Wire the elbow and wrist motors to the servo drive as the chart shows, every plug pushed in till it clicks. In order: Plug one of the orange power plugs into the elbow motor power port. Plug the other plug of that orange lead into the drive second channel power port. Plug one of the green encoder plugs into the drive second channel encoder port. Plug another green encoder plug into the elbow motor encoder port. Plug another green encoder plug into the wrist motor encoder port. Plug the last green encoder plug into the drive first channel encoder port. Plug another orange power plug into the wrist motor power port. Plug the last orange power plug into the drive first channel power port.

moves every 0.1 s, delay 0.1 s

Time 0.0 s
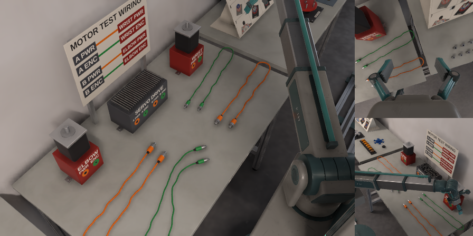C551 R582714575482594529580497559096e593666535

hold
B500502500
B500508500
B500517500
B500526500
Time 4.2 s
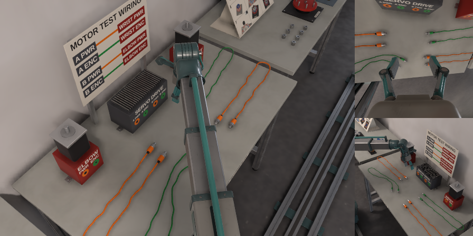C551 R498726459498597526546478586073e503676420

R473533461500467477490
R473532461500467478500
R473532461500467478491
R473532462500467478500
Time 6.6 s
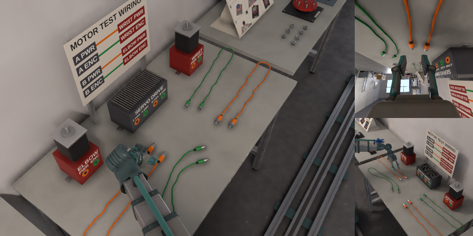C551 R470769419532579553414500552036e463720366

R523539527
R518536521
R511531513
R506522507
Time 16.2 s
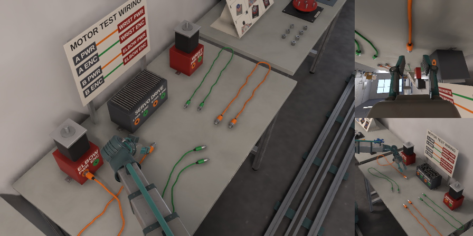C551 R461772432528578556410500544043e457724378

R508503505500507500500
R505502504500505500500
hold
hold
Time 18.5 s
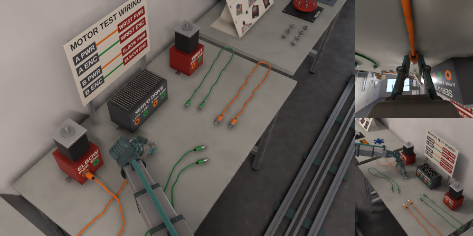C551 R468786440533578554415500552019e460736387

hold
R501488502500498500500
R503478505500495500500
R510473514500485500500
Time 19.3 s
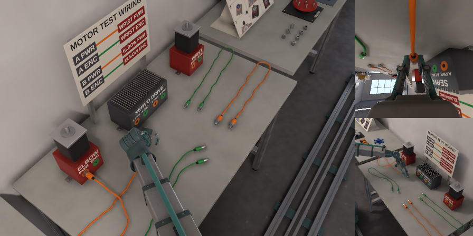C551 R472777446519578559405500530019e470729390

R527497536501458500500
R527497536501459500500
R527497536501459500500
R527497537501458500500
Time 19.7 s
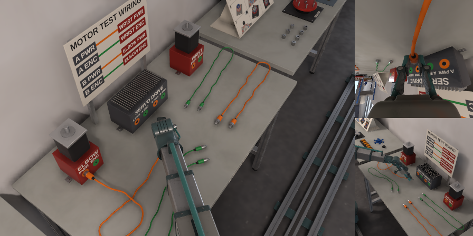C551 R481776458490579561401500484019e492728399

R526498537501458500500
R524498537501458500500
R521499537501459501500
R510501533501468501500
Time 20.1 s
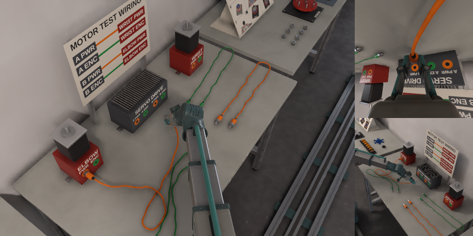C551 R489776470464579550419500442019e511728417

R497504529501478501500
R489504521
R487503515500495499500
R489501509
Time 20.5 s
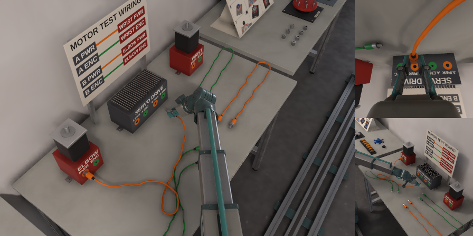C551 R491777480450578538439500421019e519729434

R492500506
hold
hold
hold
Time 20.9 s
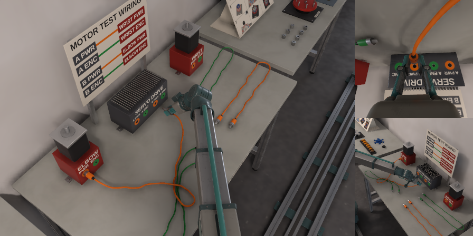C551 R488777482450578537440500420019e517729437

hold
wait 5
R497499502
R495499504500499500500
R492498506
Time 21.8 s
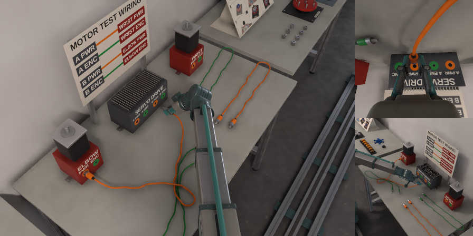C551 R487777483450578537440500420019e516729437

R491498507
R489497508500499500500
R489497508
R488497508
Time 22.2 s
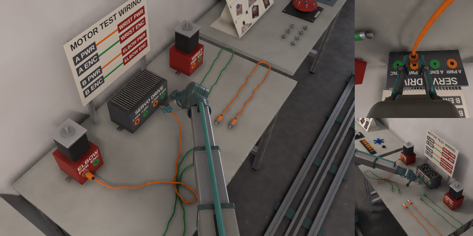C551 R484776485450578537441500419019e514728439

R488498508
R489499508
R490500508
R491500508
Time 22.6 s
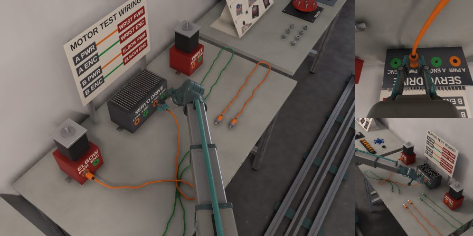C551 R480775488450578536442500419019e511728442

R490500507
R490499508
R489500509
R489500509
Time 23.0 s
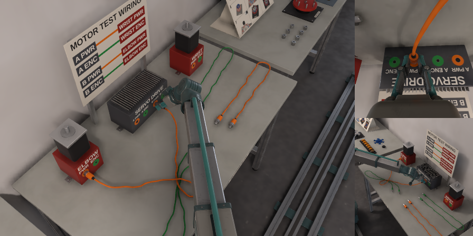C551 R478775489450579536442500419019e508728444

R489500509
R489500509
hold
hold
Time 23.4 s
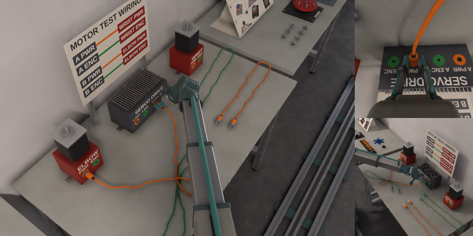C551 R477776490451580535442500419019e507728446

R498499502
R502499499
R503499498
hold
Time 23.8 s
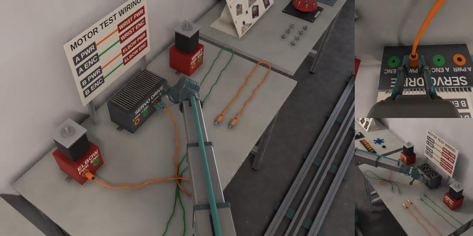C551 R477776490450579536442500419019e507728445

hold
R500499499500500500518
R499499500
hold
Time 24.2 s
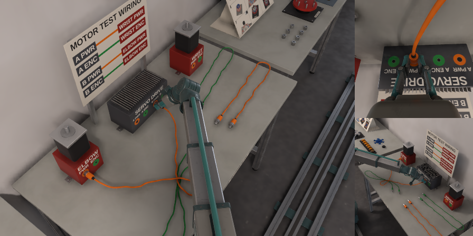C551 R477776490450578536442500419019e507728445

hold
hold
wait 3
R504491498
R508481494500502500500
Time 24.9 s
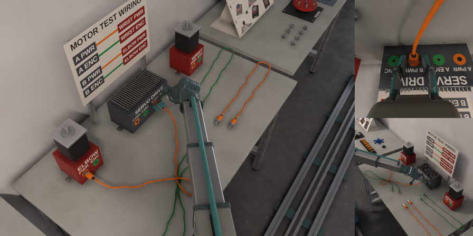C551 R477775490450578536442500419037e507728445

R513474485500510500500
R515474476500521500500
R515482470500531500500
R514489468500537500500
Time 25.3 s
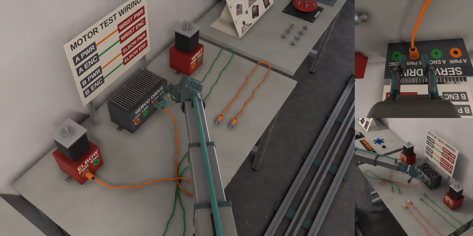C551 R480769486454579541434500425037e509722438

R513494467501539500500
R513496467501540500500
R513498467501541501500
R513499467501541501500
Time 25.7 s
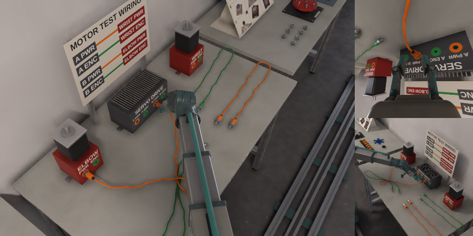C551 R485766476475579556409500459037e502719419

R513500467501541500500
R513501466501541500500
R513502466501541500500
R513503466501542500500
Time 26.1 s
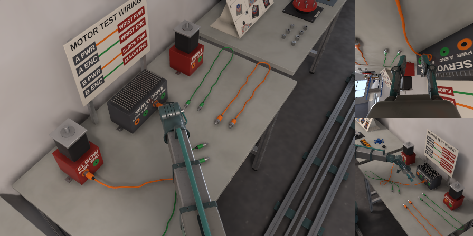C551 R489766465502578562400500503037e493719405

R513504466500542500500
R513506465500542500500
R514507464500541499500
R513508464500541499500
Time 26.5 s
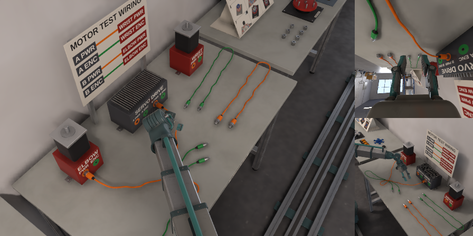C551 R493767453529578555412499548037e483720398

R512507465500540499500
R511507468500538499500
R509506473500532500500
R507505479500525500500
